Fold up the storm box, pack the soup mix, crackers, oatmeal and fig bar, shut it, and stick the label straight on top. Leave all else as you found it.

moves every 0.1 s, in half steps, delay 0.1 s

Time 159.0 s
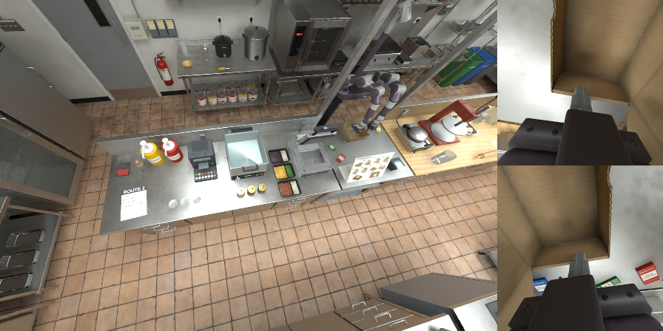C563 R810867533486599496527500404000e806746560 L866868548514599504473500596000e859746571

R499522498 L502520499
hold
R499522498 L502522499
hold
R499520498502500499500
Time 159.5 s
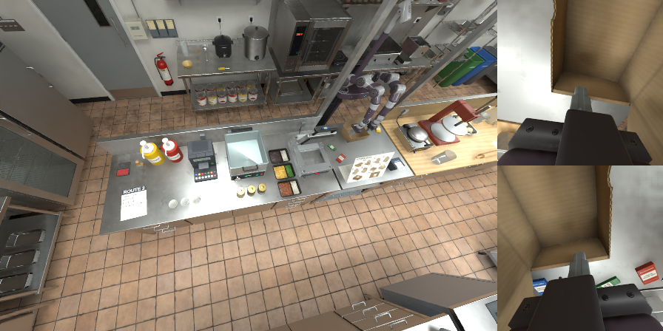C563 R810868533486599495527499404000e806747560 L866868548514599503474501596000e859746571

hold
hold
R499496496502500495500 L503498497500500506500
R498472494505500490515 L505474496499500511515
R499448492504500486500 L506450494496500514500
R496438495502504487530 L509438501496498512524
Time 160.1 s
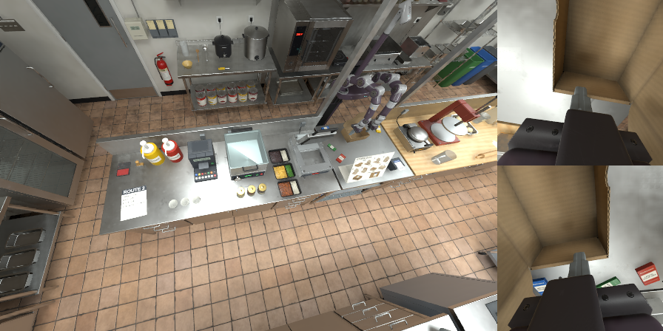C563 R810866532489599497527500404000e804745560 L866866547511599504474499596006e861744571

R490452489496524493500 L525450517496482508500
R485474474492546496534 L550470527498462505509
R483490457489556499500 L576484535499452503500
R480496448489558499505 L594488540501450502508
R479496446487558500500 L605488546500452500500
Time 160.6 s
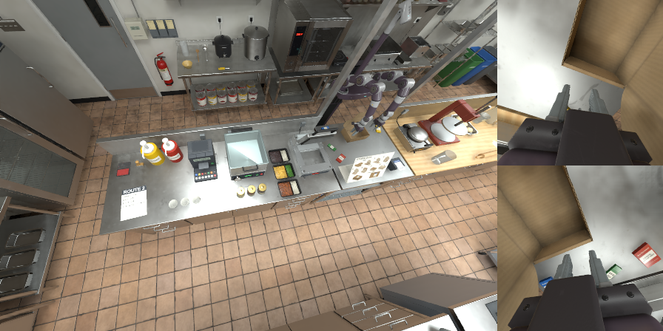C563 R807856526494600495500495400034e799737560 L876855551504600501453501588039e871733576

R477494451487558500504 L611488551498452501508
R476492453487560498500 L614488556498452501500
R478490455484558497505 L614488556498452501509
R478490455484558495500 L607490552500452500500
R478492455484558495504 L598492547500452500508
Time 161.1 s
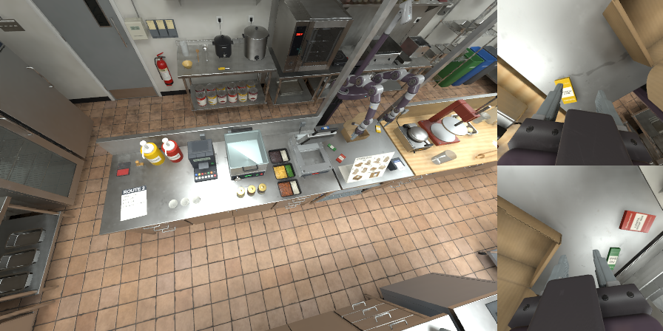C563 R802855513490599488449484415048e795740558 L904853563501600501420500560064e893729585

R477494453484558495500 L581494538500450500500
R477494453484558495505 L561494530500454500508
R476492453481558494500 L533496516500472500500
R477490453480558492504 L511498507499490498500
R476490453480558492500
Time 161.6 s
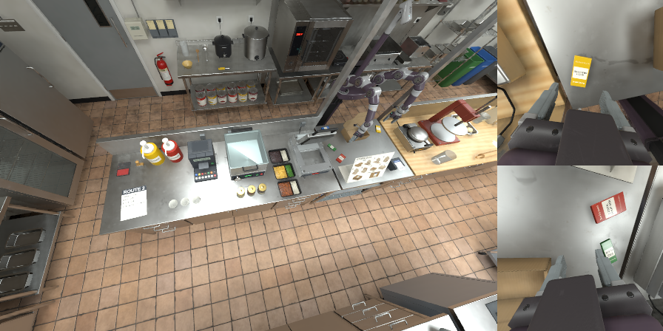C563 R797853500486597479413478456057e792744555 L923851571499600500403499526080e905729593

R475490452480560492505
R476492453478558491500
R479492457478556491504
R481490458480552490500
R479490458480546490504
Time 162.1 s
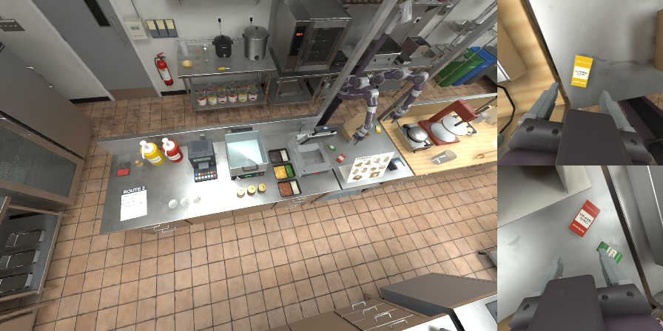C563 R791852487480594471402482510070e790749553 L923851571500600500403500525080e905729593

R479492458480544490500
R480492460480542490503
R481492462480542490500
R482492466480542490503
R484492472480542490500e499522492
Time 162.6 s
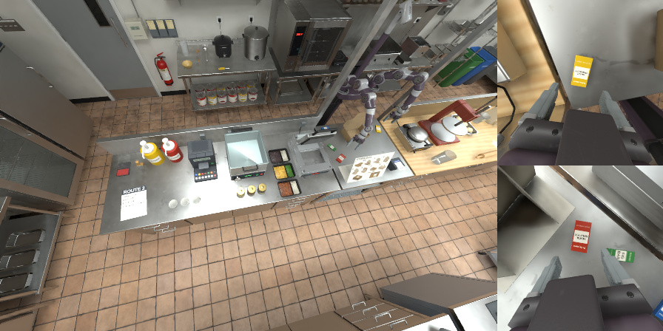C563 R786850476475590465414496550077e789756551 L923851572500600500403500525080e905729593

R488494479480540492504e504520494
R492496490488524496500
hold
hold
R499498503
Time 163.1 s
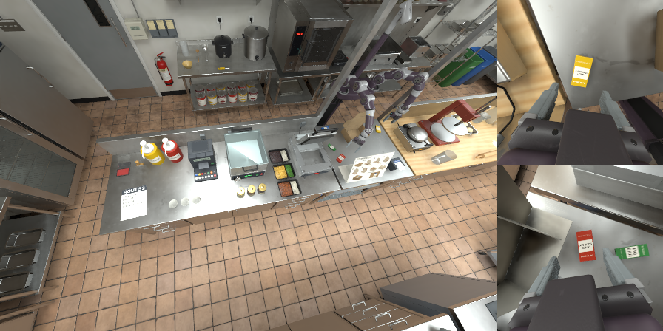C563 R784849471470587461430507571084e789759550 L923851571500600500403500525080e905729593

hold
hold
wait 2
R495498504 L496496506
hold
hold
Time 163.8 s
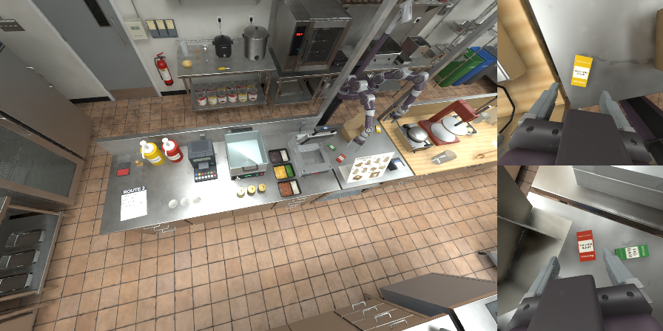C563 R784849471470587461430507571084e789759550 L922851572500600500403500525080e905729593

R497498503
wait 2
R499504503e499508498 L499504503e498508501
R497516503e499522498 L499516503e498522501
R497534503e499540498 L499532503e498538501
R498546501e499552498 L498544501e498550501
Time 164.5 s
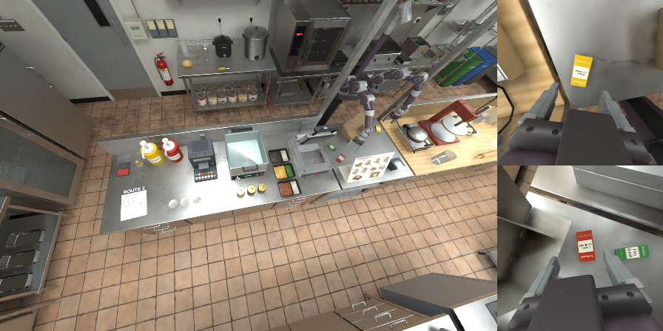C563 R783850471470587461430507571084e789760550 L922853572500600500403500525080e905731593

R499556503e501560497 L498556501e501560497
R499558503e499562498 L498558501e502560495
R499554503e500558500 L499552503e503556497
R499548503e500552500 L499546503e501550497
R499538503e500544500 L499540503e500544500
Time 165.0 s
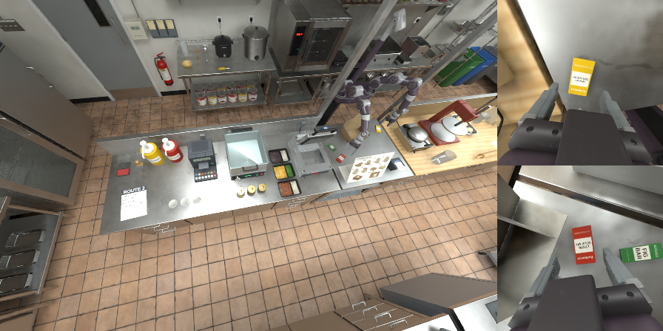C563 R783865471470587461430507571084e789774550 L922867572500600500403500525080e905745593

R499526503e500534500 L499526503e497534503
Re501518502 L499510503
hold
hold
R497500503
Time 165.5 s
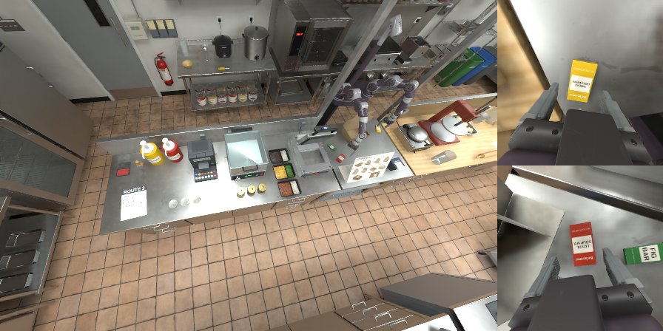C563 R783870471470587461430507571084e789781550 L923873572500600500403500525080e905751594

hold
R496508499 L497508503
R487544492499500498500 L496542508
R478576486 L497570510
R482572489 L498566507
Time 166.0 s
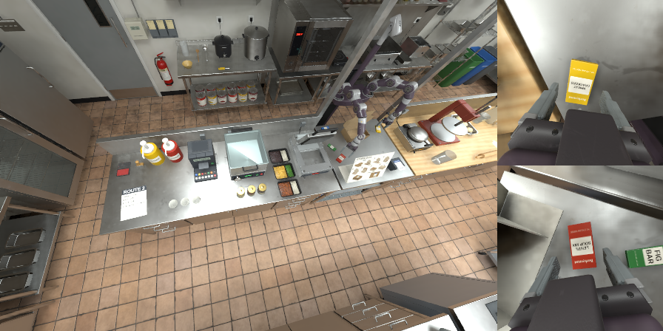C563 R782877470470587461430508571084e788784549 L922879573500600500403500525080e906754593

R492546496 L497544503500500500500
R499518503 L497520503
hold
hold
hold
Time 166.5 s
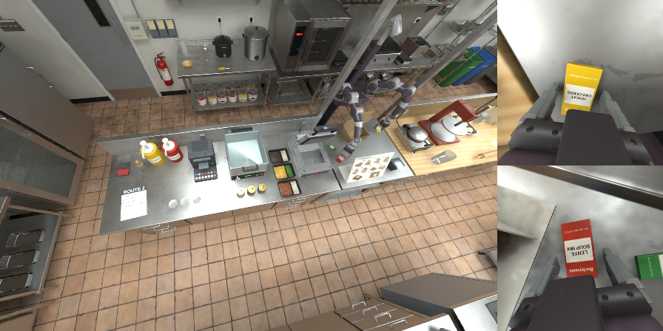C563 R780885469470587461430508571084e787796548 L922887574500600500403500525080e909763590

R498500501500500500494 L500498500500500500494
hold
R499498503500500500494 L499498503
L497498503500500500494
R499496504500500500494
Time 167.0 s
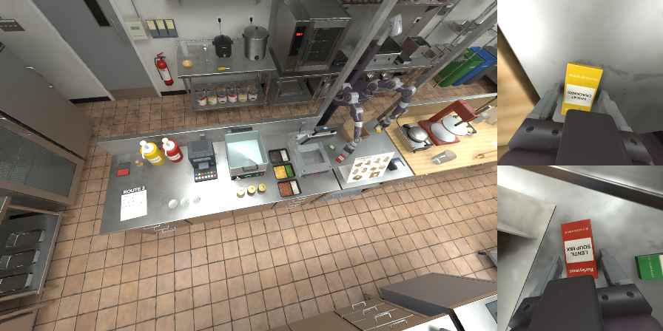C563 R780885469470587461430508571072e787796548 L922887573500600500403500525068e909763590

L499498503500500500494
R499498503500500500494
L500498500500500500494
R499498503499500498494 L498498501
L498498501500500500494
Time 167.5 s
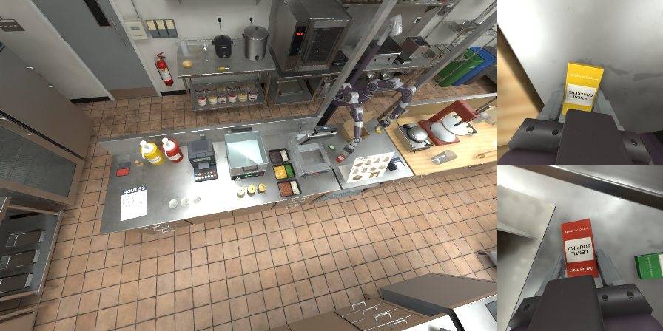C563 R780885469470587461430508571058e787796548 L922887573500600501403500525056e909763590

hold
L499498503
R497498503500500500494
L499498503500500500494
hold
R499498503
hold
R499490503 L498490501
R499454503 L498456501
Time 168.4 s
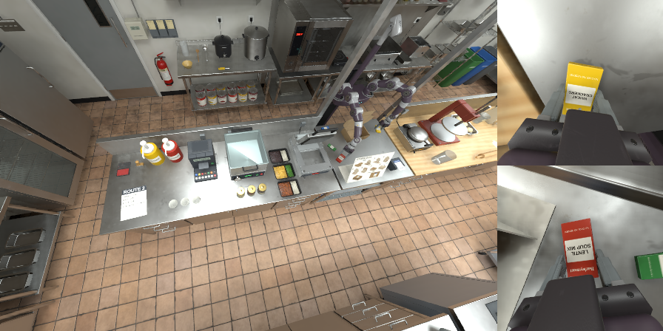C563 R780885469471587461430508571058e787796548 L922887573500600501403499525054e909763590

R499416504 L496420499
R501398510 L483398493
R506406517 L466398488
R508420518 L460408482
R508438516 L462428481
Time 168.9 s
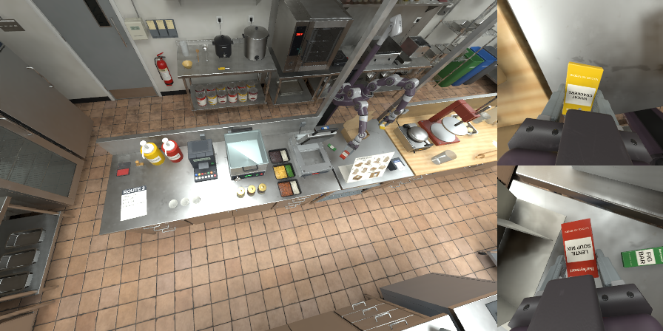C563 R782865471471587460430509570058e787778550 L918866571500600500403500525054e901747595

R505464509 L477460489
hold
hold
R499498503 L500498500
R500498506503496501500 L498496501498504501500
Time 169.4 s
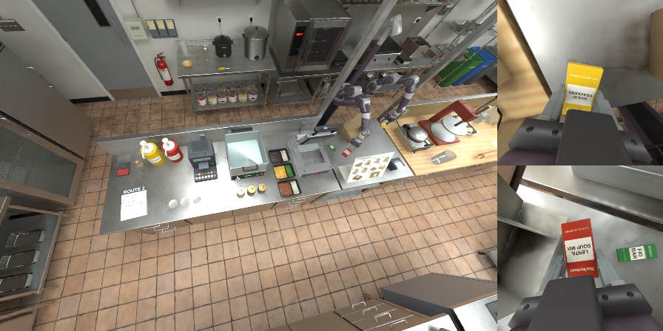C563 R783859472471587461430508571058e787771552 L914859569500600501403499525054e896740597

R509498514511480502500 L491496499497516499500
R518500521522462503500 L486498496499528498500
R526500527528454501500 L480498492500536500500
R531502534530452500500 L477498489500536500500
R535500539528452503500 L474498486500536500500
